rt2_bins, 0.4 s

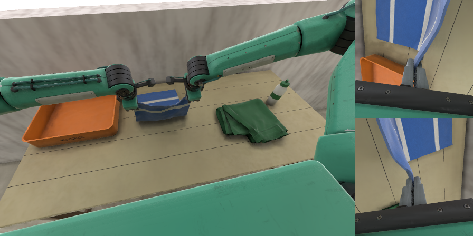R 578 -162 217, 41 1 -91, 91 -1 41, 3. L 581 80 218, 41 -1 -91, -91 1 -41, 3. Base. Head -12 52. Camera 130 -16 658, 60 -13 -79, -21 -98 0

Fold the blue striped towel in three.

0 88 129 95 127 135 128 253 89 128 96 128 134 128 252 128 128 128 128 128
